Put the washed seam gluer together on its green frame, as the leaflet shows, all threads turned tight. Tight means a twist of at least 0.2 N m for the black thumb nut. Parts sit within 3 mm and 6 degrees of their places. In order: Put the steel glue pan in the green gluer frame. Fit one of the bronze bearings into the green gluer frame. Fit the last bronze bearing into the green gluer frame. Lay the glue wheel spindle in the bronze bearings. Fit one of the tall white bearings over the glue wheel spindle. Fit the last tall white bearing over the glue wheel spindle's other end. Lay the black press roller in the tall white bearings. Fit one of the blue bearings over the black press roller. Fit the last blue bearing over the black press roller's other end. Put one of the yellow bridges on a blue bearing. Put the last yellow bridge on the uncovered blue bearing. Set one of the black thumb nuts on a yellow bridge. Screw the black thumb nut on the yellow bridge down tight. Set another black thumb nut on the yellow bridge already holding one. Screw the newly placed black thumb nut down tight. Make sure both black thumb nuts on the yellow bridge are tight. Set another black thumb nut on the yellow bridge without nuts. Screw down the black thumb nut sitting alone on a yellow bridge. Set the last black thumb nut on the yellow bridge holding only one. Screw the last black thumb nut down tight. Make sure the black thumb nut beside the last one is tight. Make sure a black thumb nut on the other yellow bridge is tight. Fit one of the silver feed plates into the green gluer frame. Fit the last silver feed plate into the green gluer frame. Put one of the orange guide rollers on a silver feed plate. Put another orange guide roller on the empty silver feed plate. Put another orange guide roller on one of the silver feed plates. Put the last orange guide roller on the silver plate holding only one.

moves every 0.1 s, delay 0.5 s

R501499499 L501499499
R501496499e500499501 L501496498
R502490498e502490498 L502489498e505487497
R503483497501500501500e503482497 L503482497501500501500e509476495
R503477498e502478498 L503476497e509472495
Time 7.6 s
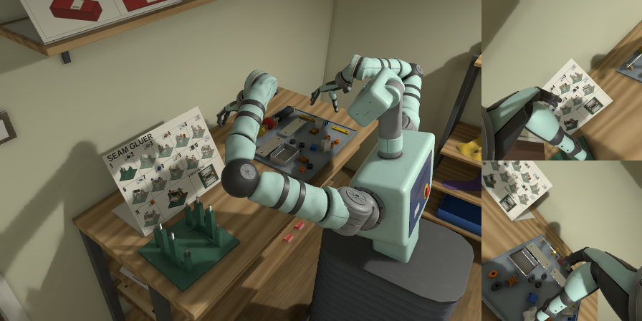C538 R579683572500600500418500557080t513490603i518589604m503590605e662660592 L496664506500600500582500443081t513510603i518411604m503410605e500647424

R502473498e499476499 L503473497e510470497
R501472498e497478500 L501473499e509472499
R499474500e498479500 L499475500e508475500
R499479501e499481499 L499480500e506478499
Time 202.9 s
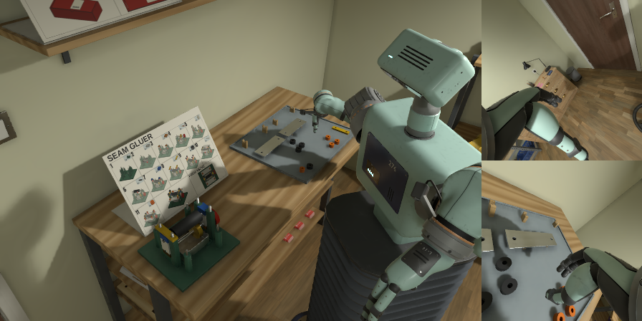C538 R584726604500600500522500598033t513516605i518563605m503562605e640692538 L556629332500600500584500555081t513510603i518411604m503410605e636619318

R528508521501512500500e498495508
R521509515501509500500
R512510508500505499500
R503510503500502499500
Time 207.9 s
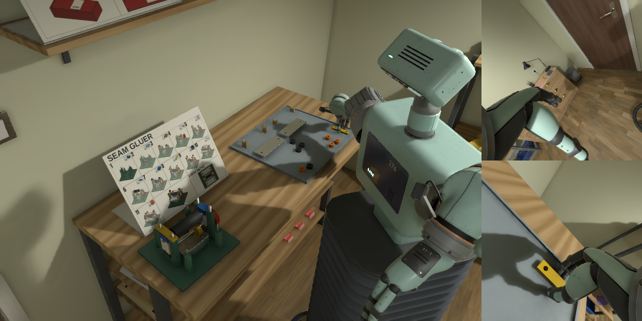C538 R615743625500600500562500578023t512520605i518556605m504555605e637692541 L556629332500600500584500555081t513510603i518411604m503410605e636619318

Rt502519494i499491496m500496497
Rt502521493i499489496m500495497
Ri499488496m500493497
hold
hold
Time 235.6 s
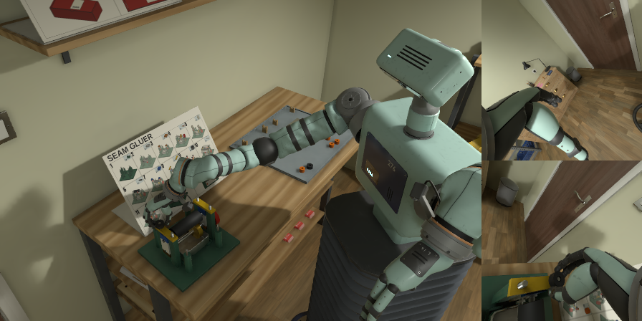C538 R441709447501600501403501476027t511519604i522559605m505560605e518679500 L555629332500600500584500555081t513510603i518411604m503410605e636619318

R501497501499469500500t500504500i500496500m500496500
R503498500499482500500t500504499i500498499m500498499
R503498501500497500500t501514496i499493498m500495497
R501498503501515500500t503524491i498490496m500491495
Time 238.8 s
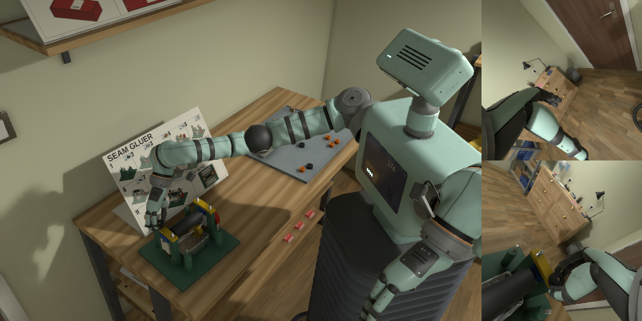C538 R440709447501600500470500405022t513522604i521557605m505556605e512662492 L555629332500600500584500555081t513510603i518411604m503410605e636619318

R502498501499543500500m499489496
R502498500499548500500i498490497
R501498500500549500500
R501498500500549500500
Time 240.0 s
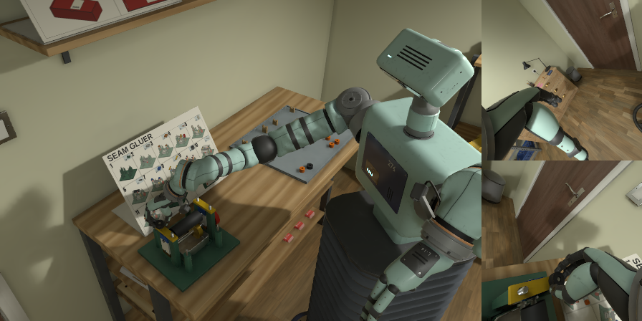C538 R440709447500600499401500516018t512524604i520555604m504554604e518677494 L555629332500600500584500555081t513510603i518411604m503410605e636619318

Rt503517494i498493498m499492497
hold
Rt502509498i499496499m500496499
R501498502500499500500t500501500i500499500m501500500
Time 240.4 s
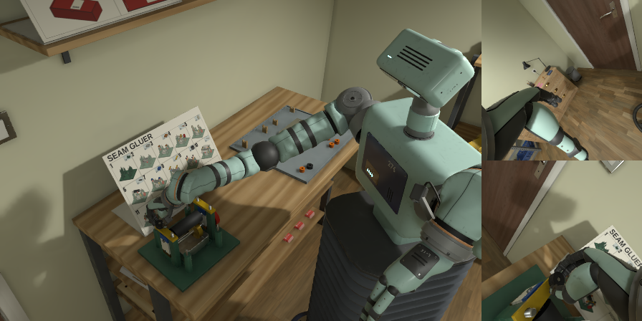C538 R441709447499600500414499551018t512524604i521555605m506555605e518674483 L555629332500600500584500555081t513510603i518411604m503410605e636618318

R501498502500490500500t500499500i501501500m501501500
R501499501499471500500t500499500i500502500m500502500
R501499502499456500500t500499500i500502500m500502500
R501498502500451500500t500498500i500503500m500502500e498504541
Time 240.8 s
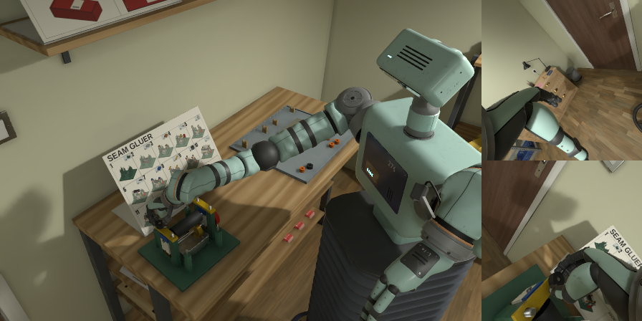C538 R441709446500600500414500551018t512524604i520555605m505555605e518674483 L555629332500600500584500555081t513510603i518411604m503410605e636618318

R501499502500450500500t500497500i500502500m500502500
R501499502499451500500t500498500
R501498501499451500500t500498500
R501498501499451500500i499501500m500501500
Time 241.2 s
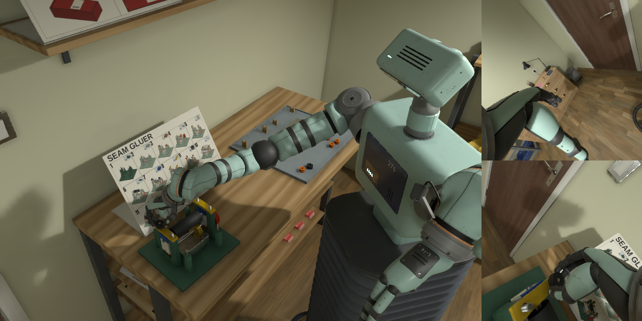C538 R440709446500600500403500523023t512522604i521557605m506558605e518678494 L555629332500600500584500555081t513510603i518411604m503410605e636618318

R500498501499454500500t501505500i499496500m500495500
R500498501499461500500t501504500m500495500
R500498501500465500500t501504500i500496500m500495500
R501498501500473500500i500499500m500499500
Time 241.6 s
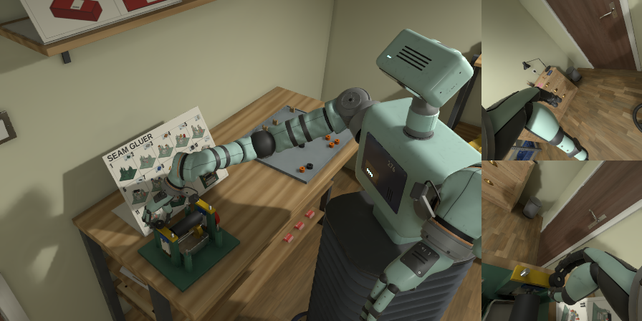C538 R441709447500600501413501450027t512520604i521559605m506560605e517676504 L555629332500600500584500555081t513510603i518411604m503410605e636619318

R503498500t501513497i499495499m499495498
R502498502500505500500t502523492i499490497m499491496
R501498503501521500500t502526490i499489496m499490495
R502498502500531500500t502526490i498488496m500489495
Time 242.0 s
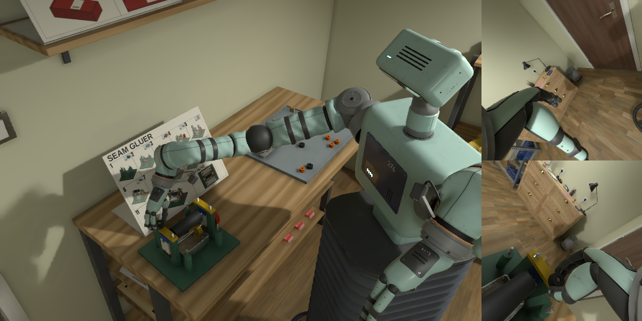C538 R440709447500600500461500408022t513522604i520557605m506556605e513666495 L555629332500600500584500555081t513510603i518411604m503410605e636619318

R502498501500539500500t502524491m500489496
R502498501500545500500t502522492
R502498501500548500500t502521492i498489497m500490496
R501499500500549500500t502519493i499490497m500490496
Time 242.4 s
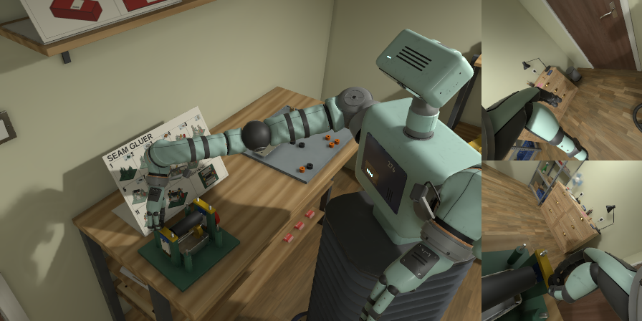C538 R440709447501600500469500405018t513524604i520555605m505554605e513667497 L555629332500600500584500555081t513510603i518411604m503410605e636619318

R501499501500549500500t502517495i499491498m500491497
R501498501500549500500t502515495i499492498m500493497
R501498501500549500500t502514496i498493498
R501499501500549500500t501512496i499494498m500494498
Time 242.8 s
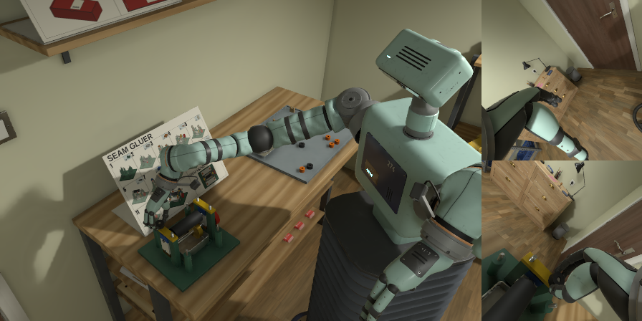C538 R440709447501600501420501440018t512525604i520555605m505555605e516675505 L555629332500600500584500555081t513510603i518411604m503410605e636619318

R502499501501536500500t501506498i499497499m500497499
R502498501501515500500t500501500i500501500m500501500
R501498502501490500500t501500500i500501500m500501500
R501498502500467500500t501499500i500502500m500501500
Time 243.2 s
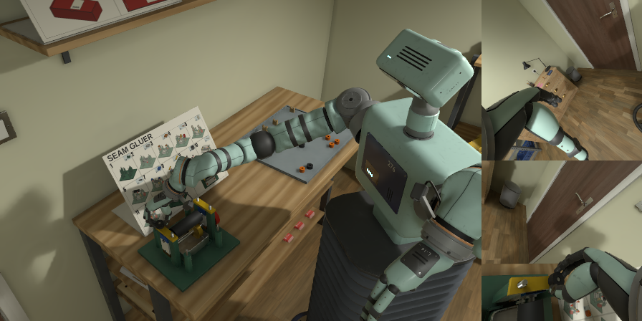C538 R440709447501600500400501502018t512524604i520555605m505555605e517676498 L555629332500600500584500555081t513510603i518411604m503410605e636619318

R502499502500454499500t500499500i500502500m500502500
R502499502500451499500t500497500i500504500m500503500
R501499501499450500500t500497500m500504500
R501499501499450500500m500502500
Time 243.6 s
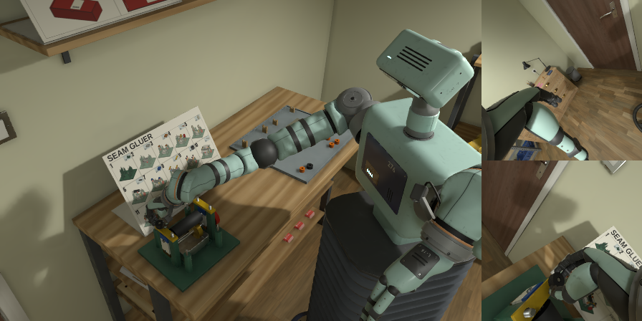C538 R440709446500600500412500548021t511522604i520556605m506556605e517674487 L555629332500600500584500555081t513510603i518411604m503410605e636619318

R500498501499451500500
R500498501499451500500t500501500
R501498501499455500500t500505500i500496500m500495500
R501498501499462500500
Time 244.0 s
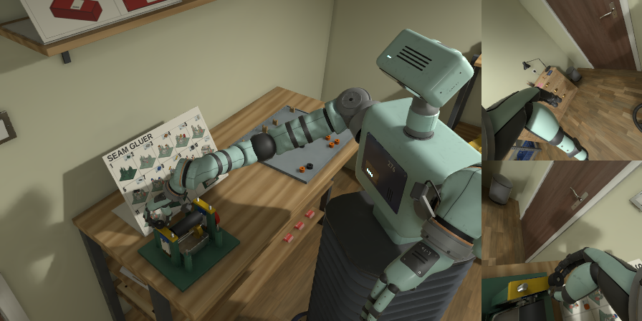C538 R441709447500600501402501482026t512520604i520559605m506559605e517676503 L555629332500600500584500555081t513510603i518411604m503410605e636619318

R500498502500466500500t500504500i500496500m500495500
R501498501500476500500t500501500i499500500m500499500
R503498500t501510497i499495499m499496498
R502498501501508500500t502521493i499491497m499492496
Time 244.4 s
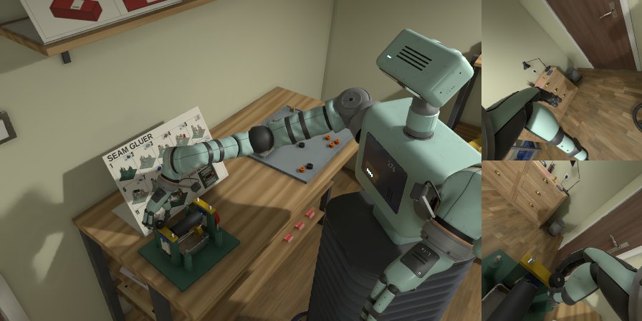C538 R440709447500600501440501420028t512519604i520560605m506560605e515671502 L555629332500600500584500555081t513510603i518411604m503410605e636619318

R501498502501524500500t503526489i499489496m499489495
R502498502500533501500t503525490
R502498501499540501500t502525491i498489497m500489496
R502498500499546500500t502524491
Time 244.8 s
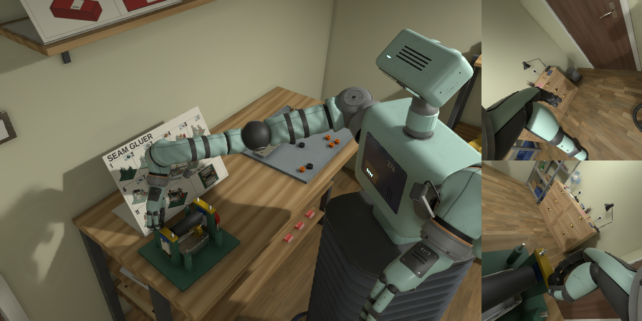C538 R440709447500600500477500403022t513522605i520557605m506556605e512661492 L555629332500600500584500555081t513510603i518411604m503410605e636619318

R502498500499548499500t502523491
R501499500499549500500t502520493i498490497m500490496
R501499500500549500500t503516495i498492498m500492497
R501498501500549500500t502514495i499493498m500493497
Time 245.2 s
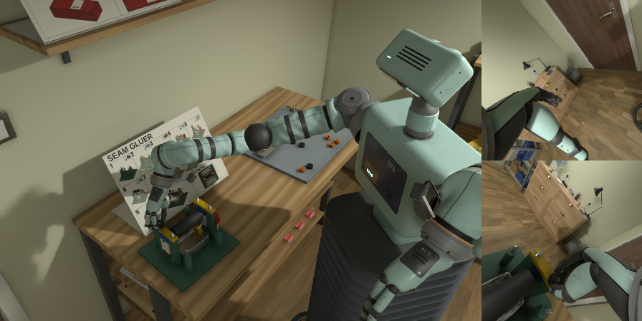C538 R440709447500600501443501418017t513525604i520555604m504555604e515672504 L555629332500600500584500555081t513510603i518411604m503410605e636619318

R500499501500550499500t502513496i499494498m500494498
R501499501501549499500t502511497i499495498m500495498
R502498501501532500500t501505499i499498500m500498500
R502498501501510500500t500501500i500501500m500501500
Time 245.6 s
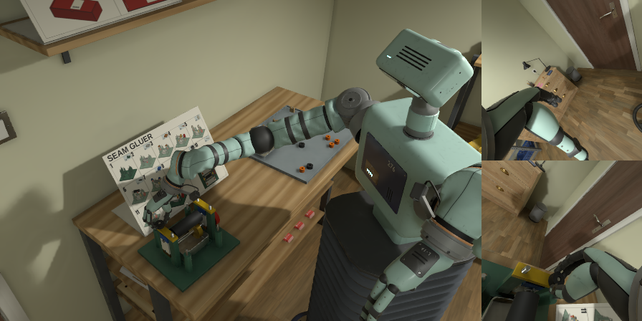C538 R441709447500600500403500477018t512525604i520555605m505555605e516675502 L555629332500600500584500555081t513510603i518411604m503410605e636619318

R501499502501485499500t500499500i500501500m500501500
R501499503500463500500t501499500i500502500m500501500
R502498502500453500500t500499500i500503500m500502500
R502499502500451500500t500497500i500504500m500504500
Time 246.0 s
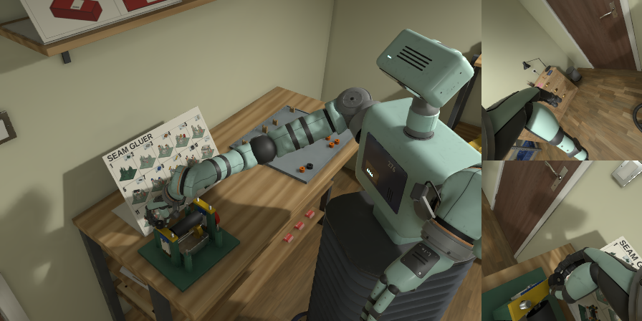C538 R440709446500600499411500546019t512524604i520555605m505555605e517673486 L555629332500600500584500555081t513510603i518411604m503410605e636619318

R501499501499450500500
R501499501499450499500t500497500i500501500m500502500
R500498502500450500500
R500498501499451500500t501502500m501499500
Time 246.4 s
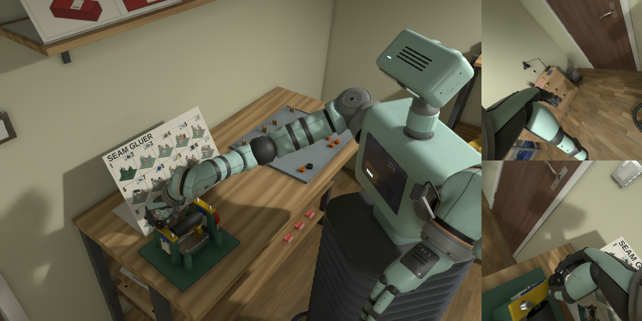C538 R440709446500600500403500525022t512521604i520557605m505557605e517675493 L555629332500600500584500555081t513510603i518411604m503410605e636619318

R500498501499457500500t501505500i500496500m501495500
R500498501499463500500t501505500
R501498501500467500500t500504500i500496500m500495500
R503498500500479500500t500499500i500498500m500499500
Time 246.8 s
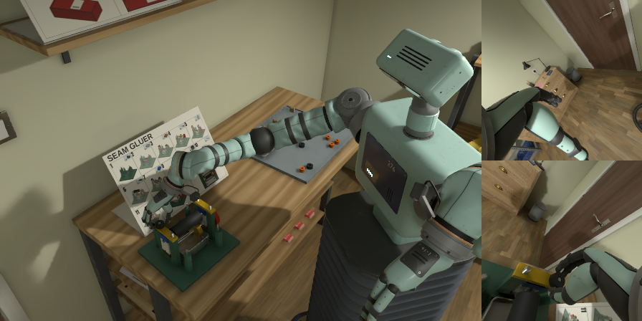C538 R441709447501600501412501452029t512519604i520560605m505560605e516675505 L555629332500600500584500555081t513510603i518411604m503410605e636619318

R503498500500494500500t500508498i499497500m500497499
R501498502500512500500t502519494i499493498m499493497
R501498503500527500500t503528490i499490497m499488495
R502498502500534501500t502525490
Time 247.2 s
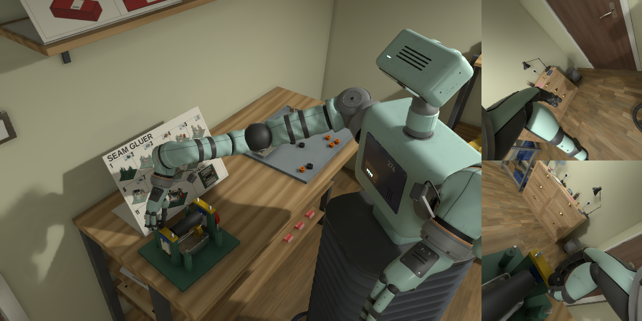C538 R440709447500600500461500408022t513522604i520558605m506557605e513667499 L555629332500600500584500555081t513510603i518411604m503410605e636619318

R502498501500541500500t502524491i498488497m500487495
R501498500500546500500t502522492i498489497
R501498500500548500500t503520493m499488495
R502499501499549500500t503517494i498493497m499491496
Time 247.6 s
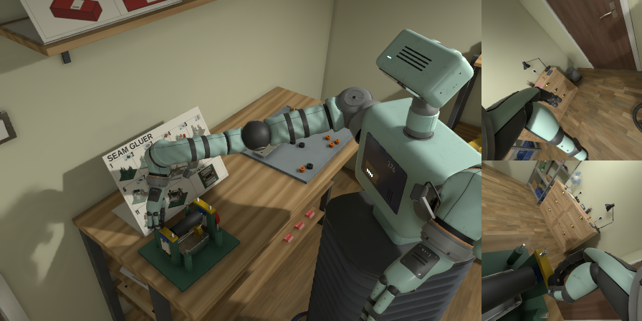C538 R440709447501600500470500404020t513522604i520555605m506555605e512664495 L555629332500600500584500555081t513510603i518411604m503410605e636619318

R501499501499550500500t503513496i499495498m500493497
R501498501500550500500t502510497i499496499m500494498
R501498501500549500500t502511497i499495499m500493498
R501498501500546500500t502514496i499493498m500492497
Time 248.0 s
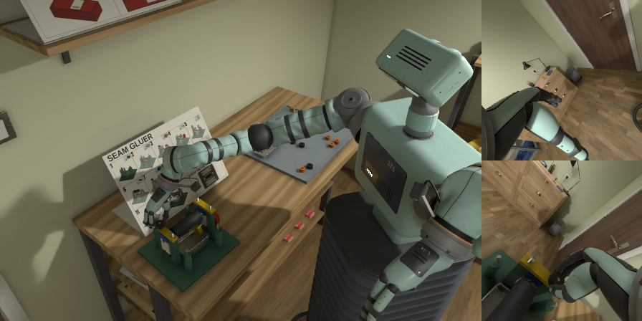C538 R440709447500600501416501446018t512524604i520555605m506555605e516674506 L555629332500600500584500555081t513510603i518411604m503410605e636619318

R502498501501529499500t502515496
hold
hold
R502498502500500500500
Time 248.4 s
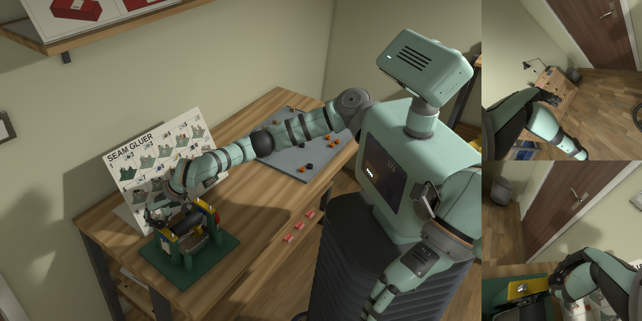C538 R440709447500600499402500519019t513523604i520555605m505555605e516674493 L555629332500600500584500555081t513510603i518411604m503410605e636619318

Rt502511497i499496499m499494498
Rt500504499i499498499m500498499
R501498501500496500500t500499500i500501500m500501500
R501498501500478500500t500499500i500501500m500501500
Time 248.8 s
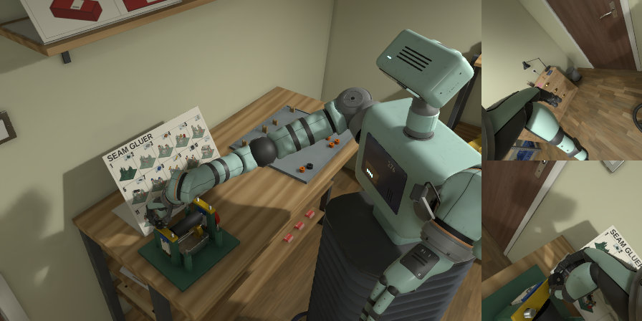C538 R440709447500600500414500551018t512524604i521555605m506555605e516672485 L555629332500600500584500555081t513510603i518411604m503410605e636619318

R501498502499460500500t500498500i500502500m500502500e498507540
R501499502499453500500t500498500i500502500m500502500
R502499502500451500500t500496500i500503500m500503500
R501499502500450500500i500502500
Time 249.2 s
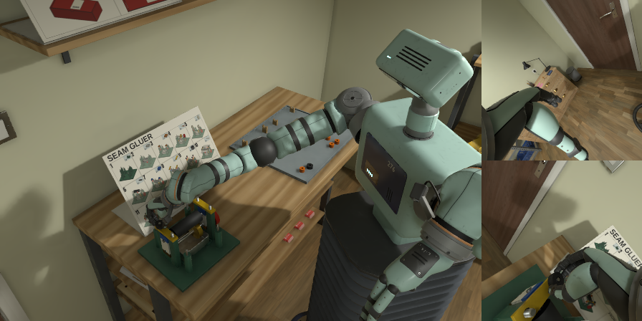C538 R440709447500600500413500550020t512523604i521556605m505556605e516672486 L555629332500600500584500555081t513510603i518411604m503410605e636619318

R500498501499451499500t500498500
R500498501499451499500i500501500
R500498501499452500500t500504500i499498500m500497500
R501498501499458500500t500506500i499496500m500494500
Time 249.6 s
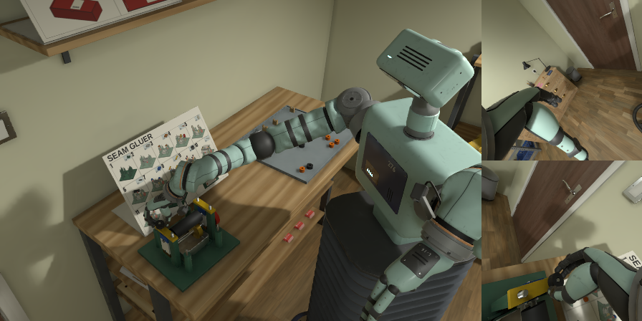C538 R441709447500600501400500493025t512521604i521558605m505558605e516674503 L555629332500600500584500555081t513510603i518411604m503410605e636619318

R501498502499464500500
R501499501499469501500t500504500i500496500
R502499500500482501500t501508498i500497499m500496498
R503498501501497500500t502518494i499492498m500492496
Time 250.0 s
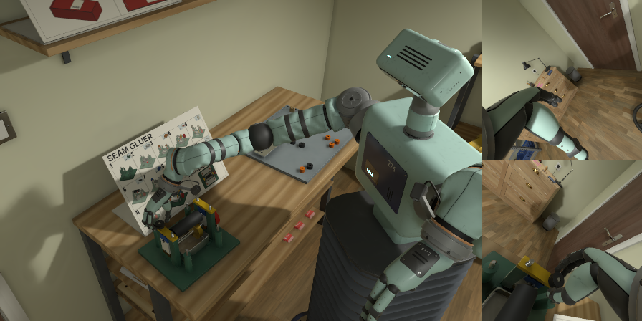C538 R440709447501600501432501427029t512518604i521560605m505560605e515671504 L555629332500600500584500555081t513510603i518411604m503410605e636619318

R501498502501515500500t502525490i499490497m499490495
R501498502500529500500t502523491i499491497
R502498501500536500500i498490497m500490496
R502498501500542500500t502521492
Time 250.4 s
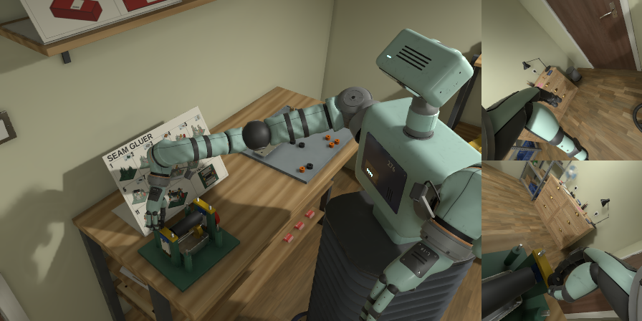C538 R440709447500600499476499403021t513522605i520556605m505555606e512661492 L555629332500600500584500555081t513510603i518411604m503410605e636619318

R502498500500547500500t502520493i498490497
R502498500500548500500t502518494i499491498m499490497
R502498500500549501500t502517495i499492498m499491497
R501498501500550500500t502515495i499493498m499492497
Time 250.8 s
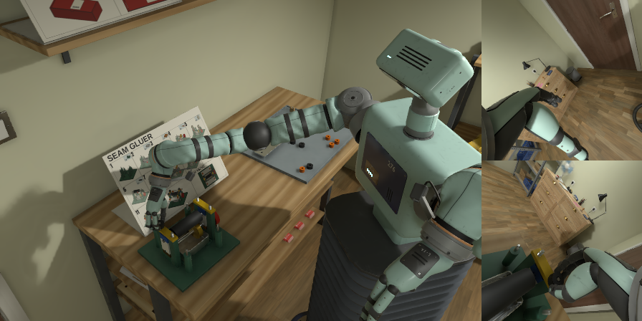C538 R440709447501600500450501413018t513525604i521555605m505555605e514670503 L555629332500600500584500555081t513510603i518411604m503410605e636619318

R501498501500549500500t502513496
R501498501500549500500t502512497i499494499m500493498
R501498501501543500500t501508498i499496499m500496499
R502498501501524500500t500503500i500499500m500499500
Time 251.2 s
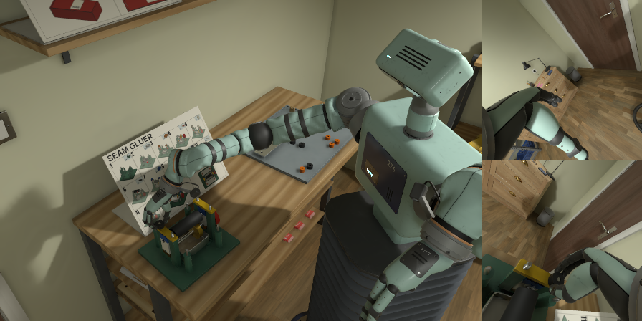C538 R441709447501600500406501466018t512525604i520556605m505555605e515673505 L555629332500600500584500555081t513510603i518411604m503410605e636619318

R502498501501501500500t500501500i500501500m500501500
R501498502500475500500t500499500i500502500m500501500
R501499502500458500500i500502500m500502500
R502499503500452500500t500498500i500503500m500502500
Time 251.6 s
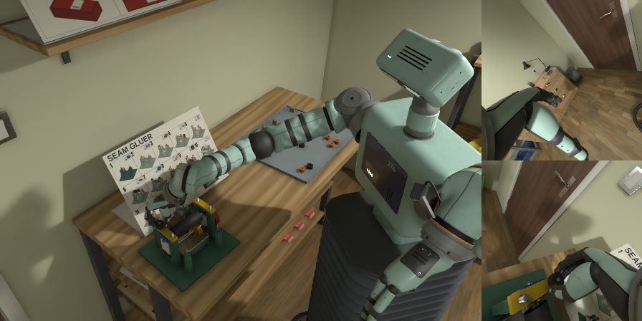C538 R440709447500600499408500539019t512523604i520555605m505555605e516671489 L555629332500600500584500555081t513510603i518411604m503410605e636619318

R502499502500450499500t500497499i500503500m500504499
R501499501500450499500
R500499501499451500500m500502500
R500498502499451500500
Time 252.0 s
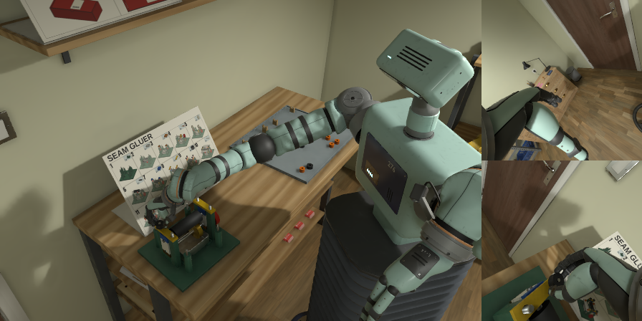C538 R440709446500600500404500526022t512522605i521557605m505557606e516673496 L555629332500600500584500555081t513510603i518411604m503410605e636619318

R500498502499453500500t501503501i499496500m501497500
R500498501499459500500i499495500m501495500
R500498501499465500500t501504501i500495500m500495500
R501498501500471500500t501501500i500499500m500499500
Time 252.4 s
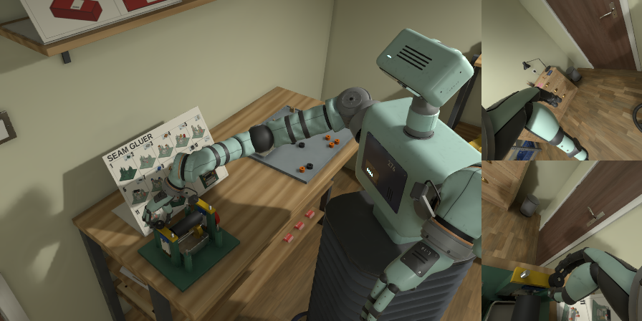C538 R441709447501600501411501453028t512519604i521560605m505560605e515672507 L555629332500600500584500555081t513510603i518411604m503410605e636619318

R503498500500484501500t501509498i499496499m500497499
R503498501500501501500t501519494i499491497m500493497
R501498503501519500500t502522492i499490497m499491496
R501498502500530500500t502523491
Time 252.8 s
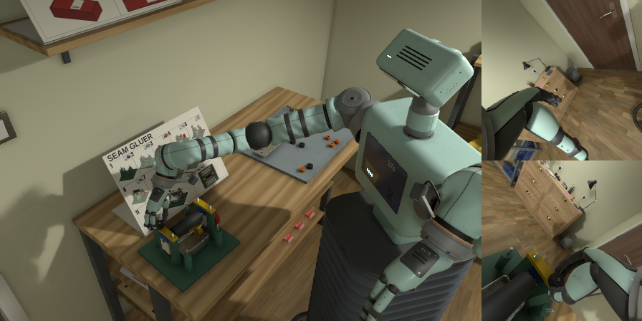C538 R440709447500600500459500409023t512521605i520557605m506557605e513665498 L555629332500600500584500555081t513510603i518411604m503410605e636619318

R502498501500537500500t503521492
R502498501500544500500t503522492i498488496m500490496
R502499500499547500500t503520493
R501498500499548500500t503519494i498489497m500491497
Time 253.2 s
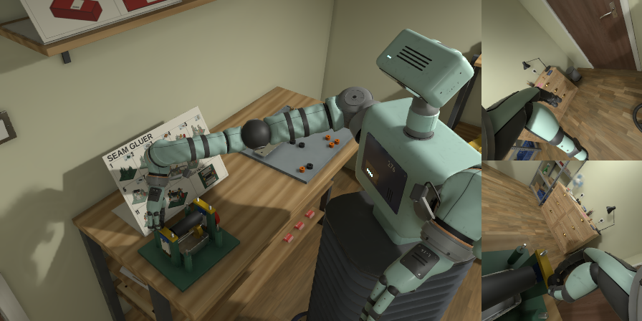C538 R440709447500600500471500404019t513523604i520554605m505555605e513665498 L555629332500600500584500555081t513510603i518411604m503410605e636619318

R501498501500549500500t503518494i498490497
R501498501500550500500t503516495i498491498m500492498
R501499501500550500500t503514496i498492498m500494498
R501499501500550499500t502513496e499491456
